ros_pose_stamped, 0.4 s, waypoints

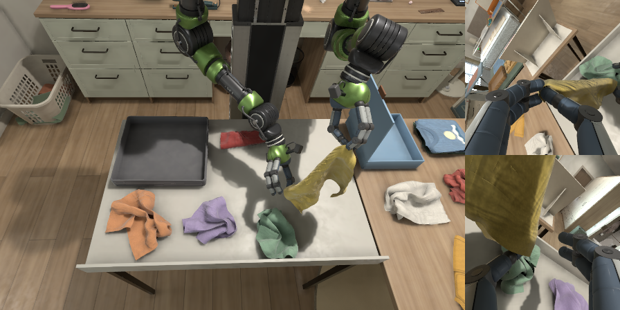R 486 8 153, 98 -1 -22, 14 -71 69, 45, tips 0 -32 145, 12 30 146, -12 30 147. L 474 128 373, 83 0 -56, -46 -57 -68, 0, tips 0 6 143, 12 -6 144, -12 -6 145. Base. Camera 828 -177 868, -55 5 -83, 4 100 3
right_pose: {position: {x: 0.4861, y: 0.0084, z: 0.1534}, orientation: {x: 0.723, y: 0.292, z: 0.577, w: 0.241}}
right_gripper: {position: 0.0446}
right_thumb: {thumb_x: 0.0000, thumb_y: -0.0315, thumb_z: 0.1454}
right_index: {index_x: 0.0115, index_y: 0.0302, index_z: 0.1464}
right_middle: {middle_x: -0.0115, middle_y: 0.0302, middle_z: 0.1467}
left_pose: {position: {x: 0.4742, y: 0.1277, z: 0.3728}, orientation: {x: -0.784, y: 0.408, z: -0.416, w: 0.216}}
left_gripper: {position: 0.0000}
left_thumb: {thumb_x: 0.0000, thumb_y: 0.0063, thumb_z: 0.1425}
left_index: {index_x: 0.0115, index_y: -0.0058, index_z: 0.1444}
left_middle: {middle_x: -0.0115, middle_y: -0.0062, middle_z: 0.1446}
base: {forward: 0.0000, left: 0.0000, turn_left: 0.000}

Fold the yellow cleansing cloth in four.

right_pose: {position: {x: 0.4600, y: -0.0206, z: 0.1434}, orientation: {x: 0.758, y: 0.269, z: 0.560, w: 0.199}}
right_gripper: {position: 0.0453}
right_thumb: {thumb_x: 0.0000, thumb_y: -0.0324, thumb_z: 0.1455}
right_index: {index_x: 0.0115, index_y: 0.0310, index_z: 0.1463}
right_middle: {middle_x: -0.0115, middle_y: 0.0312, middle_z: 0.1464}
left_pose: {position: {x: 0.4779, y: 0.1215, z: 0.3728}, orientation: {x: -0.817, y: 0.355, z: -0.416, w: 0.184}}
left_thumb: {thumb_x: 0.0000, thumb_y: -0.0012, thumb_z: 0.1391}
left_index: {index_x: 0.0115, index_y: -0.0004, index_z: 0.1421}
left_middle: {middle_x: -0.0115, middle_y: -0.0004, middle_z: 0.1417}
base: {forward: -0.0006, left: -0.0003, turn_left: 0.000}
